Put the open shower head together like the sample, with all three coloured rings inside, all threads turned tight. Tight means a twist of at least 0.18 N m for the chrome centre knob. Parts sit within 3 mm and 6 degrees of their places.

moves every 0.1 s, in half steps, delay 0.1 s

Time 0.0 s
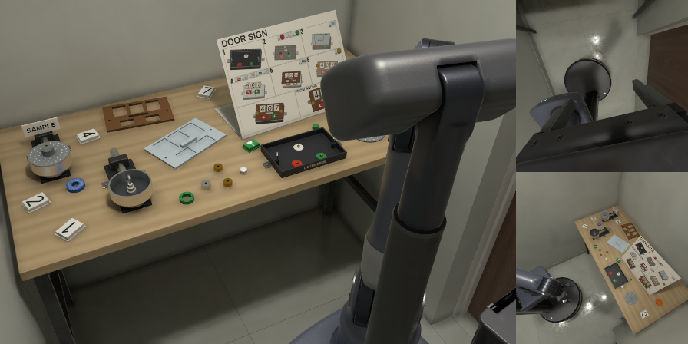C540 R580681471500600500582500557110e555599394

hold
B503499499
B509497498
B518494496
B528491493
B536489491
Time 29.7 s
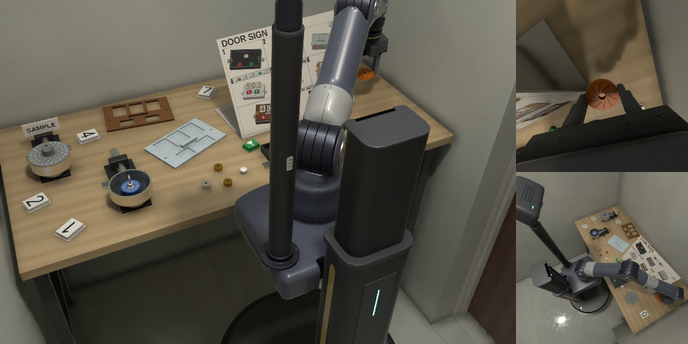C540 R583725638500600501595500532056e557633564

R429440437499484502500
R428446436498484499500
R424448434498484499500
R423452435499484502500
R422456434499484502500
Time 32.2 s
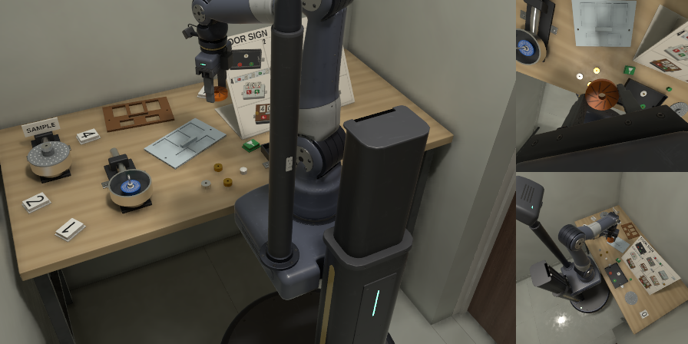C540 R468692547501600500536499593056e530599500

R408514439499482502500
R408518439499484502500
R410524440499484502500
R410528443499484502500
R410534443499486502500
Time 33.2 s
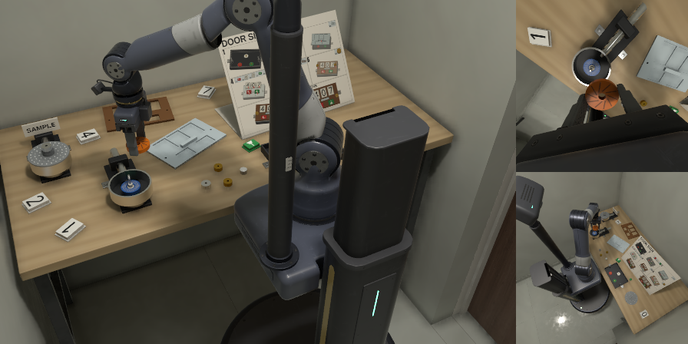C540 R423712517501600500508500600056e493609504

R467572481
R483554493500498503500
R495530497
R500508500500500500500
hold
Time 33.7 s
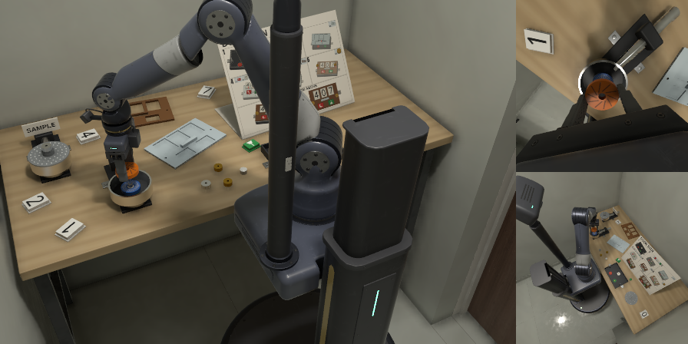C540 R418725514500600500505500600056e485614504

hold
hold
hold
R503500502
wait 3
R503520500
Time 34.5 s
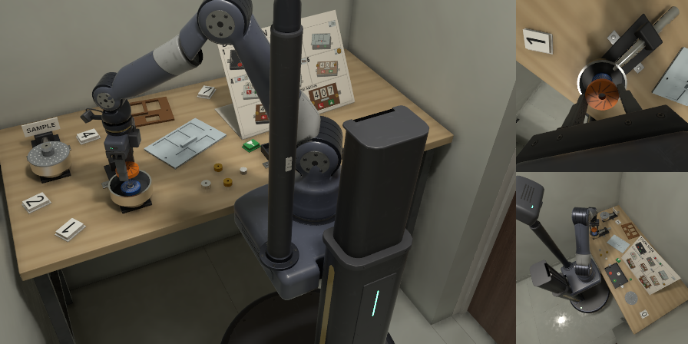C540 R418725514500600500505500600056e484614504

R503540500
R502544501
R502540501
R502532501
R503522500
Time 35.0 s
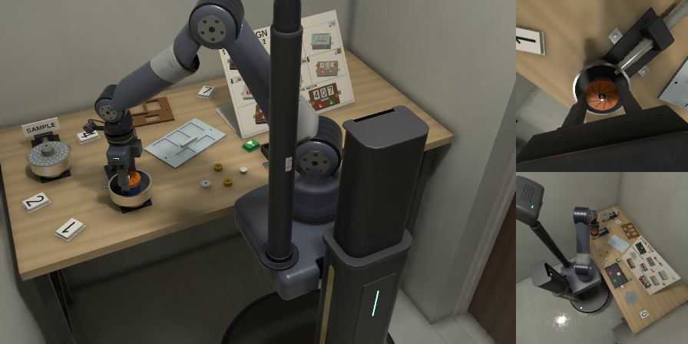C540 R418735514500600500505500600056e479618505

R503510500
hold
hold
R502498501500500500511
hold
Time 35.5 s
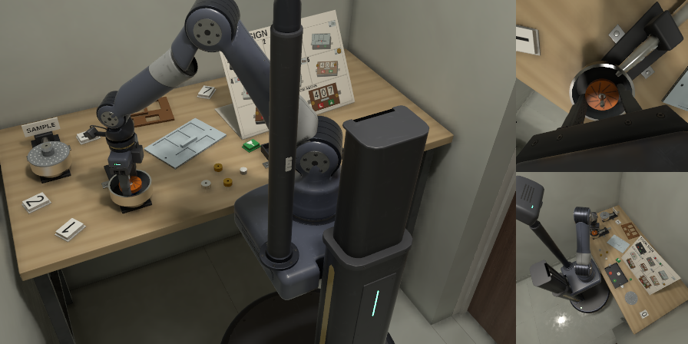C540 R418737514500600500505500600057e478619505

hold
hold
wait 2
R501468498
R505438503
R524432525500504500500
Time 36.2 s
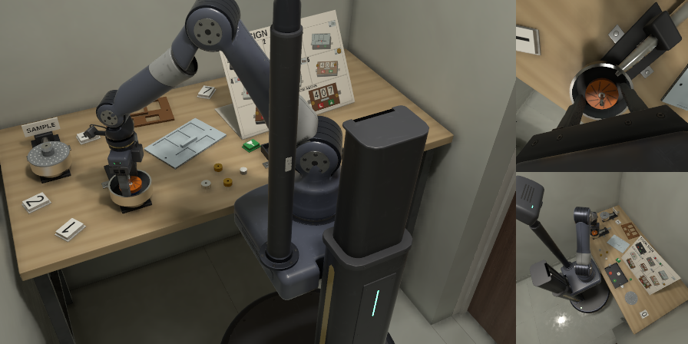C540 R418732514500600500505500600067e482616505

R547444548500510500500
R564462565500516500500
R575478571500518500500
R581490573500518500500
R582494571500520500500
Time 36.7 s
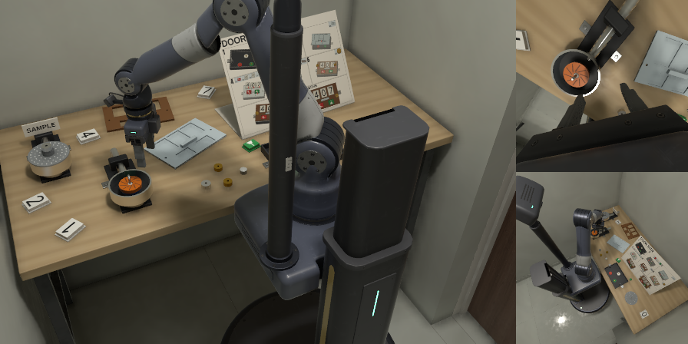C540 R433721529500600500517500598067e497608510

R585496570501522498500
R587498567501522498500
R591500565500524500500
R591500562500524500500
R593502562501526498500
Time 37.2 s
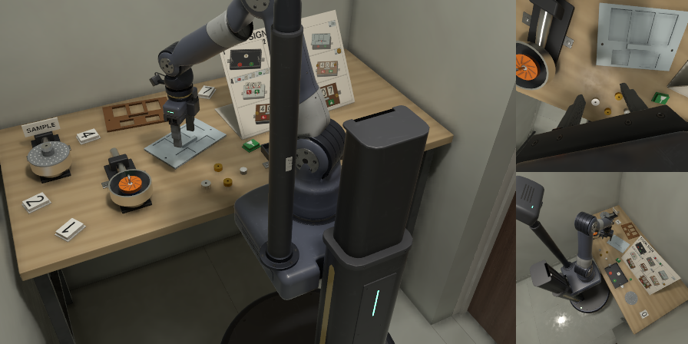C540 R456721548499600499538501593067e510604514

R593504559501526498500
R594504555501526498500
R595504553501526498500
R596504554501526498500
R599506551501528498500
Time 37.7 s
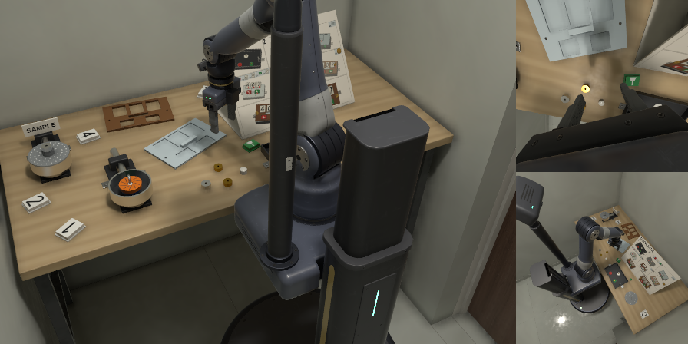C540 R482722563500600499560501580067e519603517

R598506548501528498500
R602508546501528498500
R603508544501528498500
R601508540500526500500
R603510539500526500500
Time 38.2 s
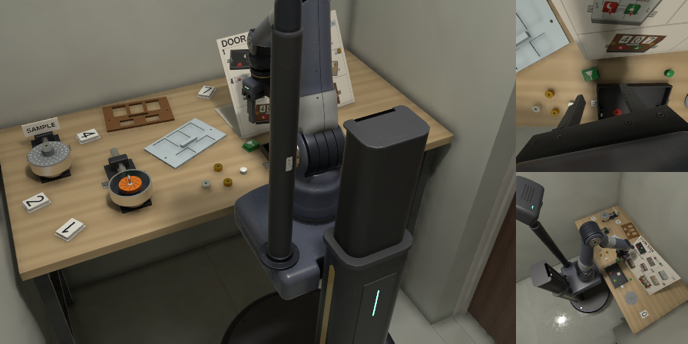C540 R509724575500600500578501562067e527603522

R605510538501526498500
R605510536501526498500
R604512533501526498500
R606514531501524498500
R605516526500522497500
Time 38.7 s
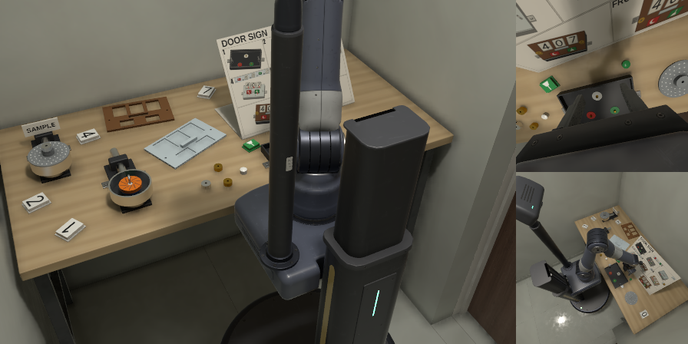C540 R537727585499600500591501541067e536605529

R606516524500522497500
R607518522501522498500
R605520518501520498500
R606524514501518498500
R602530512501518498500
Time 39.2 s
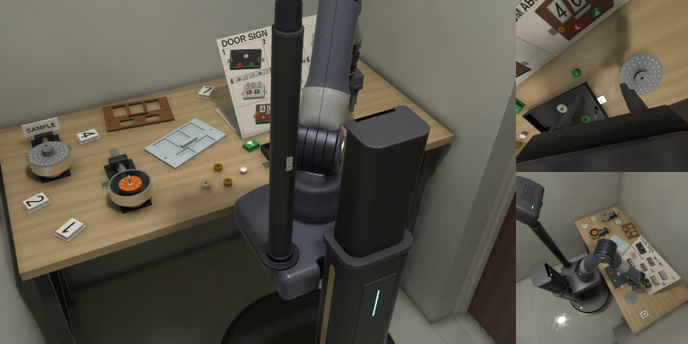C540 R565732590499600500598501522067e549611538

R593536507500516497500
R568538504
R539534504500504500500
R516522502
hold
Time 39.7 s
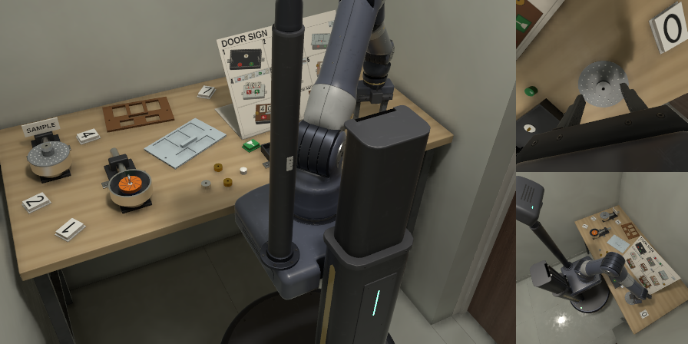C540 R584741592499600500599501512067e559617545

hold
hold
hold
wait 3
R500500497
hold
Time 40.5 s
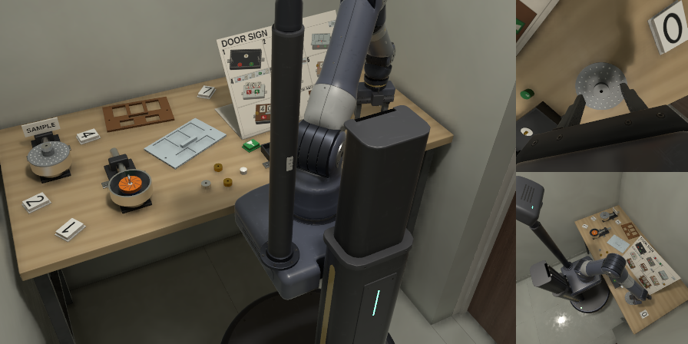C540 R584742592500600500599500512067e559617545

R498498499
hold
R498504499500500500481
R496512495
R496522495
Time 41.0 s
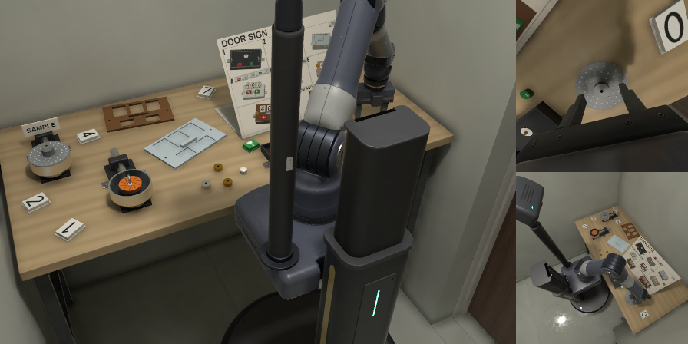C540 R583743591500600500599500512055e559618545

R500532497
R500530500
R500514500
hold
hold
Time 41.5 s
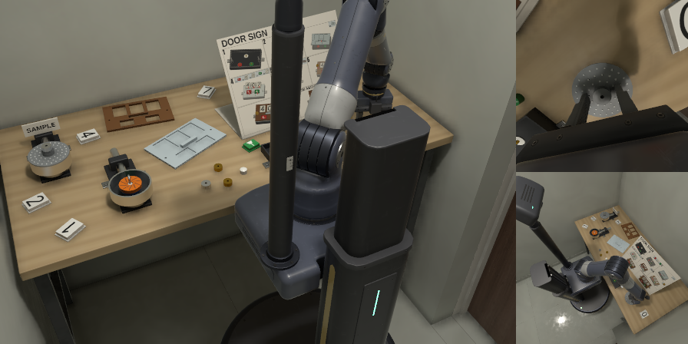C540 R583748591500600500599500512048e561620548

R498500499500500500460
R498500499500500500460
R500498497500500500460
R501498498500500500461
hold
hold
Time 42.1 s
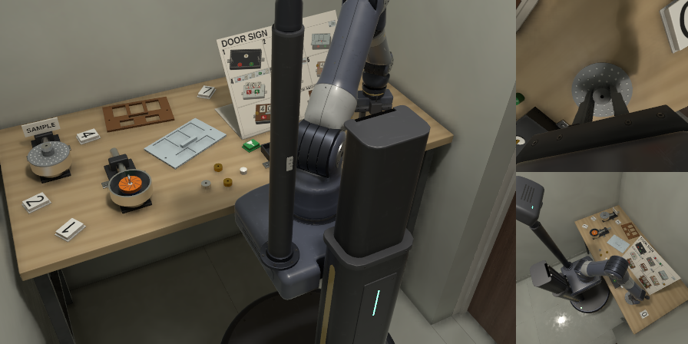C540 R583748591500600500599500512031e561620548

hold
hold
R488474499501496498500
R471448499501494498500
R441442497500490500500
R417450495499486502500
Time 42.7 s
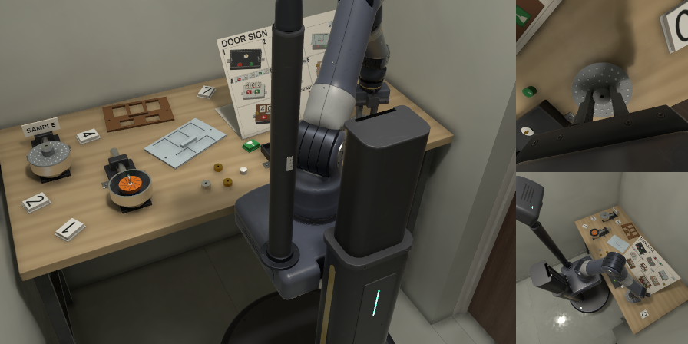C540 R577740591500600500599500516031e555615543

R404456490500482500500
R402462486500482500500
R400466485499480502500
R401468483499480502500
R401472481500478503500
